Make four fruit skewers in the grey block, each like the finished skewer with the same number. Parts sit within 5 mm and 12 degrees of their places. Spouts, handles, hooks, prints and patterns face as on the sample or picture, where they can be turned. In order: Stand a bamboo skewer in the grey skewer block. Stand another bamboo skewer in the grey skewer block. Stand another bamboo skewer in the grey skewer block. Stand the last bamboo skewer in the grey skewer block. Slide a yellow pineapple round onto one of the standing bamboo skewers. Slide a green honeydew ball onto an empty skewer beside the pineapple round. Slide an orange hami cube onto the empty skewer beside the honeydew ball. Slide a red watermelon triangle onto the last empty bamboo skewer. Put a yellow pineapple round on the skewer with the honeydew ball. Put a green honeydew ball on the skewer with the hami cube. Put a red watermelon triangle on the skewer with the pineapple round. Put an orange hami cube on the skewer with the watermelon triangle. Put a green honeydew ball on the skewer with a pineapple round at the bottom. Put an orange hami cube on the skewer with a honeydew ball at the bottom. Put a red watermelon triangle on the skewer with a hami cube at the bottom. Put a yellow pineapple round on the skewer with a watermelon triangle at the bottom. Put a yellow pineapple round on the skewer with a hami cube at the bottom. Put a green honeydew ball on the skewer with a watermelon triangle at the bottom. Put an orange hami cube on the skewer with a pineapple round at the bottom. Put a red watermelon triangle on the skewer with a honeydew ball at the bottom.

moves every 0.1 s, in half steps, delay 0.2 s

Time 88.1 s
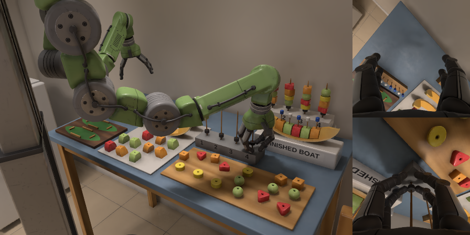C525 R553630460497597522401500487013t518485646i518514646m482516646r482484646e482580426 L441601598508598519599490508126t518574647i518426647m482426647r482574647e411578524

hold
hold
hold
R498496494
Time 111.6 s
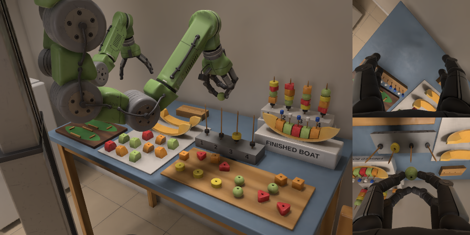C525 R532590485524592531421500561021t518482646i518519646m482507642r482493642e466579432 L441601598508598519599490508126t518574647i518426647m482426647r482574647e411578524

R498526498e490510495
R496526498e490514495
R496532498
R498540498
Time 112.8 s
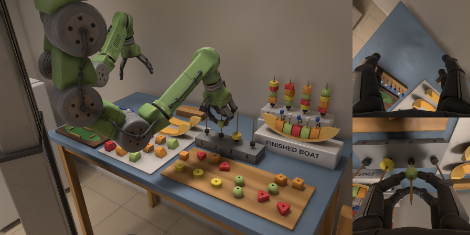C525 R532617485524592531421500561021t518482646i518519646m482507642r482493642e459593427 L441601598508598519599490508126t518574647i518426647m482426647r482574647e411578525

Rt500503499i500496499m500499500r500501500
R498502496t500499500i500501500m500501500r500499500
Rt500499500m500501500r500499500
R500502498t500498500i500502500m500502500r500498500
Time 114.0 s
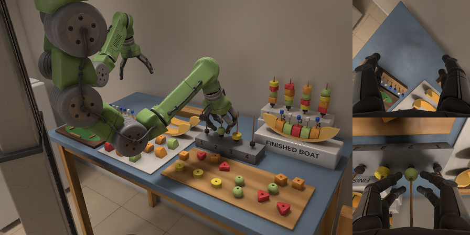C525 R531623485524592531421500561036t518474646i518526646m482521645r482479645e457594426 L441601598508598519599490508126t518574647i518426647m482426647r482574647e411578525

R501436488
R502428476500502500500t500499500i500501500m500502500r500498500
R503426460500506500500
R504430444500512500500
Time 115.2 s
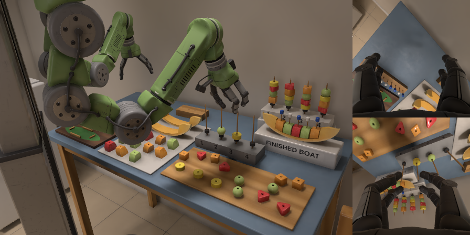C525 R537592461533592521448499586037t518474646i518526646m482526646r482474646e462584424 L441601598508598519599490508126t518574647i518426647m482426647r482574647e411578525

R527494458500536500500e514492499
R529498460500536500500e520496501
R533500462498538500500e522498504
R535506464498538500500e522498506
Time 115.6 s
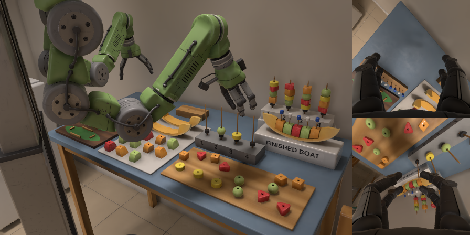C525 R542590452537592510475499597037t518474646i518526646m482526646r482474646e463582424 L441601598508598519599490508126t518574647i518426647m482426647r482574647e411578525

R536512466500538500500
R538516467500536498500
R538522469500536498500
R538528469500536500500
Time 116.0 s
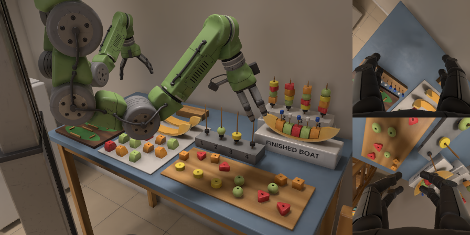C525 R550592444538592499504500600037t518474646i518526646m482526646r482474646e469581424 L441601598508598519599490508126t518574647i518426647m482426647r482574647e411578525

R538534469500536500500
R538538469498538498500
R540546469498536498500
R544554467500534498500
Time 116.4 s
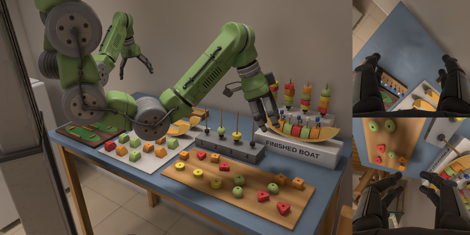C525 R559598436536592488531500595037t518474646i518526646m482526646r482474646e475583425 L441601598508598519599490508126t518574647i518426647m482426647r482574647e411578525

R547562463500530498500
R549570461500524500500
R543566465500516500500
R534558472500510498500
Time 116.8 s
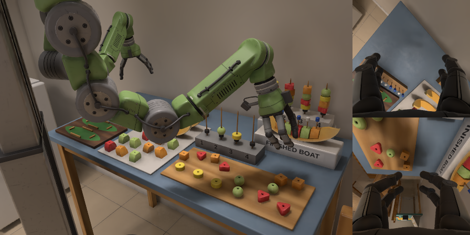C525 R569610429532592478555500584037t518474646i518526646m482526646r482474646e481585425 L441601598508598519599490508126t518574647i518426647m482426647r482574647e411578525

R521542479
R513526487
R507516492
R504510496
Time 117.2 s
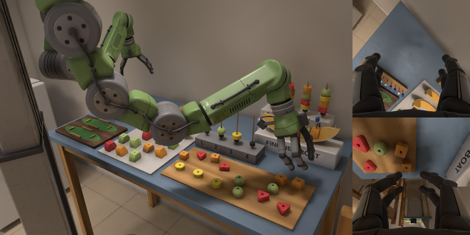C525 R577623423530592475562501578037t518474646i518526646m482526646r482474646e486586424 L441601598508598519599490508126t518574647i518426647m482426647r482574647e411578525

R502504498
hold
hold
hold
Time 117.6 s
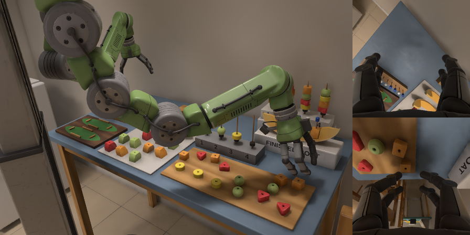C525 R579626422530592476562500579037t518474646i518526646m482526646r482474646e486587423 L441601598508598519599490508126t518574647i518426647m482426647r482574647e411578525

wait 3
R498500496
R497502492500502500500
R495508488500506500500
R495510484500510500500
R495514482500514500500
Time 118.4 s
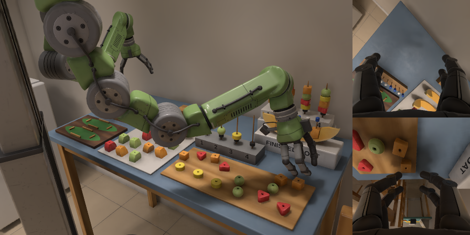C525 R579626421530592475562500578037t518474646i518526646m482526646r482474646e486587423 L441601598508598519599490508126t518574647i518426647m482426647r482574647e411578525

R495516484500516500500
R497518490500512500500
R498518496
R498518498
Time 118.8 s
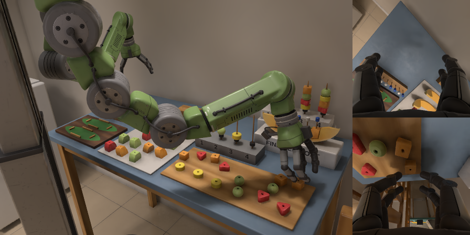C525 R578630417527592473570501572037t518474646i518526646m482526646r482474646e486587422 L441601598508598519599490508126t518574647i518426647m482426647r482574647e411578525

R498518498
R498514500
R498510500t500502500i500498500m500498500r500502500
Rt500508500i500492500m500492500r500508500
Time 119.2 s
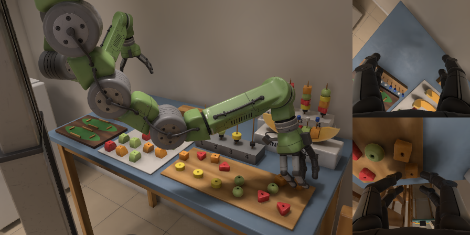C525 R578634417527592472571501570037t518474646i518526646m482526646r482474646e486588422 L441601598508598519599490508126t518574647i518426647m482426647r482574647e411578525

R498502498t500512500i500489500m500489500r500511500
Rt500503500i500498500m500498500r500502500
R498500500t500503498i500494498m500494498r500506498
Rt500507497i500487495m500490496r500510496
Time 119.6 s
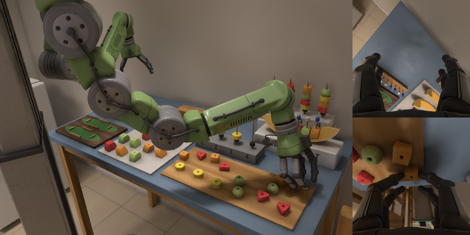C525 R578636417527592472571501570024t518480647i518521647m482520646r482480646e485589422 L441601598508598519599490508126t518574647i518426647m482426647r482574647e411578525

Rt500511496i500483494m500485494r500515494
Ri500485495m500489496r500511496
Rt500511496i500484495m500493498r500507498
Ri500485495
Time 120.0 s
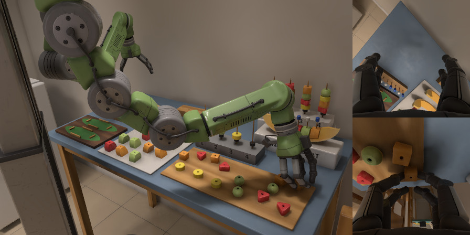C525 R578636417527592472571501570021t518482646i518518646m482510643r482490643e485589422 L441601598508598519599490508126t518574647i518426647m482426647r482574647e411578525

hold
hold
R498492498
R498482500
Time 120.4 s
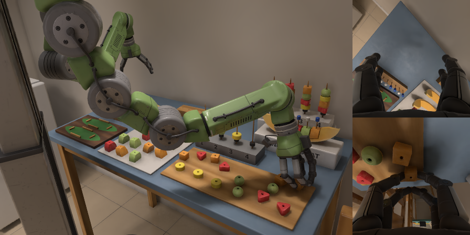C525 R578636417527592472571501570020t518482646i518518646m482507642r482493642e485589422 L441601598508598519599490508126t518574647i518426647m482426647r482574647e411578525

R496470502
R489462507
R475456518500498500500
R460454529500494500500
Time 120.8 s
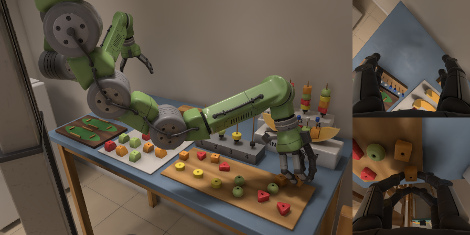C525 R577631417527592472571500570020t518482646i518518646m482507642r482493642e486588422 L441601598508598519599490508126t518574647i518426647m482426647r482574647e411578525

R449452543500486500500
R440454550500478500500
R442460550500470500500
R449466547500466502500
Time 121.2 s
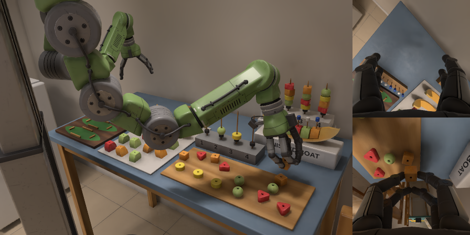C525 R568621425530592474565500576020t518482646i518518646m482507642r482493642e480589424 L441601598508598519599490508126t518574647i518426647m482426647r482574647e411578525

R453472541500466502500
R457476537500464502500
R459478537500464500500
R459478539502464500500
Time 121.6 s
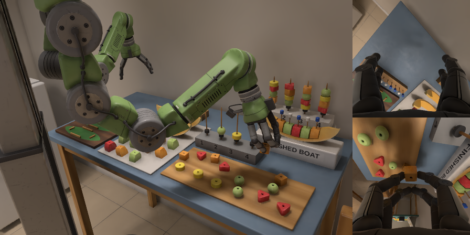C525 R558614435535592482544500590020t518482646i518518646m482507642r482493642e471591425 L441601598508598519599490508126t518574647i518426647m482426647r482574647e411578525

R459478539502464502500
R461478539500464502500
R463478540500464500500
R463478540500464500500
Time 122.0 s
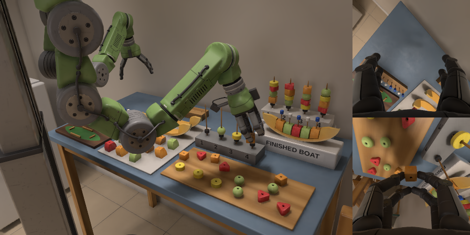C525 R549609444538592493518500598020t518482646i518518646m482507642r482493642e464591424 L441601598508598519599490508126t518574647i518426647m482426647r482574647e411578525

R463478540500466500500
R465478540500466500500
R465478542502464502500
R467478542502464502500
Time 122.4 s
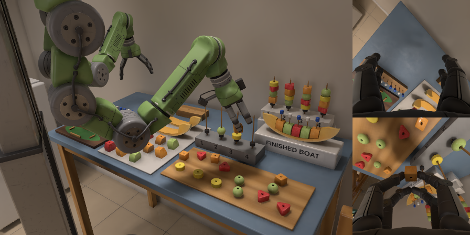C525 R541604454539592503491501600020t518482646i518518646m482507642r482493642e460590424 L441601598508598519599490508126t518574647i518426647m482426647r482574647e411578525

R467480542500464500500
R467480542500464500500
R469480544500464500500
R471478544502464500500e498482506 Le500502500
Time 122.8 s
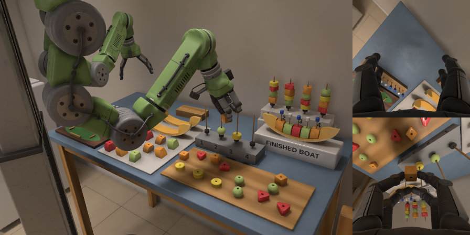C525 R534600464537592514464501593020t518482646i518518646m482507642r482493642e458589424 L441601598508598519599490508126t518574647i518426647m482426647r482574647e411578525

R469478546502466502500
R469478548500466502500
R466476558500466500500
R466472564502470500500
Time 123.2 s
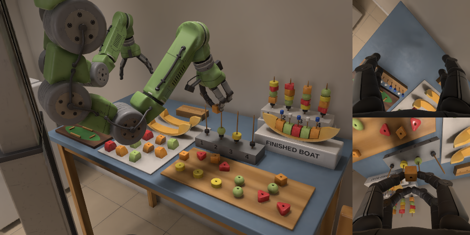C525 R527595475531592523440500580020t518482646i518518646m482507642r482493642e457585426 L441601598508598519599490508126t518574647i518426647m482426647r482574647e411578525

R470476562502478500500
R476482554502484500500
R485488543
R492494530500496500500
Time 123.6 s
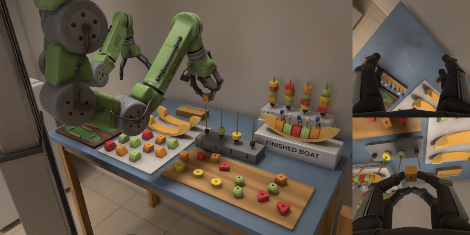C525 R520590489526592529425500567020t518482646i518518646m482507642r482493642e459582430 L441601598508598519599490508126t518574647i518426647m482426647r482574647e411578525

R497498514
R500500504502500500500
hold
hold
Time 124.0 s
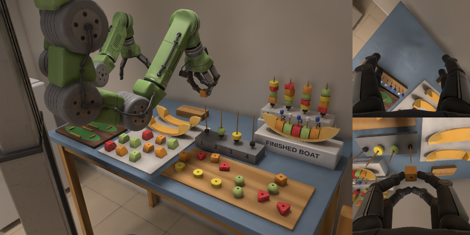C525 R519589495525592529423500564020t518482646i518518646m482507642r482493642e461580434 L441601599508598519599490508126t518574647i518426647m482426647r482574647e411578525

hold
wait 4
R498510498
R498522498500498500500
R498526498
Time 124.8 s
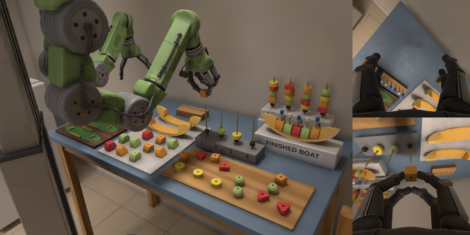C525 R519589495525592530424500565020t518482646i518518646m482507642r482493642e461581434 L441601598508598519599490508126t518574647i518426647m482426647r482574647e411578525

R500526498
R500526496
R498526496
R498532498
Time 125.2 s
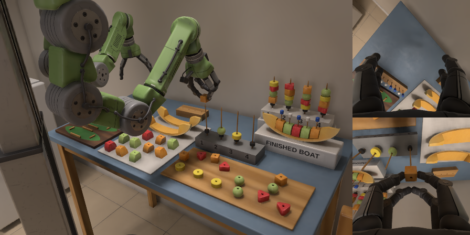C525 R519595495525592530423500564020t518482646i518518646m482507642r482493642e460584433 L441601598508598519599490508126t518574647i518426647m482426647r482574647e411578525

R500540498
R500552496
R502560496
R502564496
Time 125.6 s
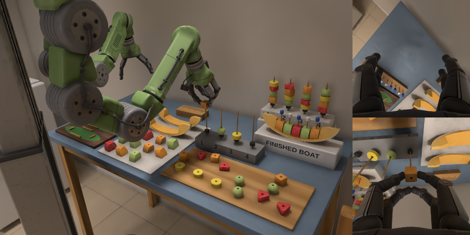C525 R519602495525592530423500564020t518482646i518518646m482507642r482493642e458587431 L441601598508598519599490508126t518574647i518426647m482426647r482574647e411578525

R500564496
R498564496
R498562496
R498546498
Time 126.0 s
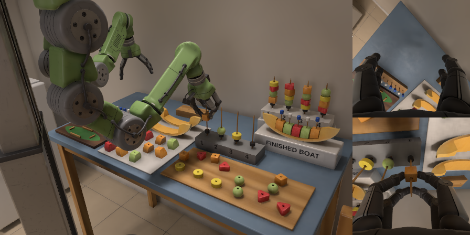C525 R520614495525592530423500564020t518482646i518518646m482507642r482493642e455592428 L441601598508598519599490508126t518574647i518426647m482426647r482574647e411578525

R498528498t501508498i500488496m500498499r500502499
R498512498t500503499i500496499m500499500r500501500
R498502498t500499500i500501500m500501500r500499500
Rt500499500m500501500r500499500
